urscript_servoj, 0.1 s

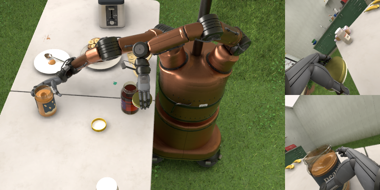R joints 43 59 -56 91 -27 -78 125, 317 -735 94, 97 0 -25, 0 -100 1, 81, tips 13 -29 91, 18 106 93, 3 108 93, -10 106 92. L joints -51 60 20 78 101 -75 -72, 411 -269 221, 19 4 -98, -97 -17 -20, 81, tips 12 11 103, 18 -88 104, 3 -87 106, -11 -84 103. Torso joints 23. Camera 1420 -239 1399, -66 -2 -75, -6 100 3
servoj([0.7555, 1.0330, -0.9800, 1.5796, -0.4732, -1.3608, 2.1869]) # right
rq_move(0) # right
set_thumb([0.013, -0.029, 0.091]) # right
set_index([0.018, 0.106, 0.093]) # right
set_middle([0.003, 0.108, 0.093]) # right
set_ring([-0.010, 0.106, 0.092]) # right
servoj([-0.8851, 1.0453, 0.3509, 1.3614, 1.7578, -1.3120, -1.2504]) # left
rq_move(0) # left
set_thumb([0.012, 0.011, 0.103]) # left
set_index([0.018, -0.088, 0.104]) # left
set_middle([0.003, -0.087, 0.106]) # left
set_ring([-0.011, -0.084, 0.103]) # left
set_torso([0.023])

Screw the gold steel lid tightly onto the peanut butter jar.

servoj([0.7405, 1.0416, -0.9657, 1.5590, -0.4561, -1.3266, 2.1784]) # right
set_thumb([0.013, -0.028, 0.092]) # right
set_index([0.018, 0.104, 0.094]) # right
set_middle([0.003, 0.106, 0.095]) # right
servoj([-0.8848, 1.0441, 0.3509, 1.3643, 1.7577, -1.3118, -1.2489]) # left
rq_move(30) # left
set_thumb([0.012, 0.001, 0.105]) # left
set_index([0.017, -0.081, 0.106]) # left
set_middle([0.004, -0.079, 0.106]) # left
set_ring([-0.010, -0.083, 0.103]) # left
